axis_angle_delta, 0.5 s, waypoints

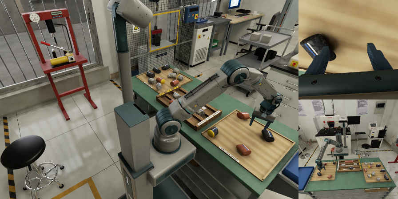R 599 -238 92, 0 0 -100, -33 94 0, 68. Base. Camera -386 -467 886, 46 65 -60, 81 -59 -1

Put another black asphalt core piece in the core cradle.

position: 2.9 -7.5 -0.3; rotation: 0.00 0.01 1.00 23.5
base: 0.0 0.0 0.0
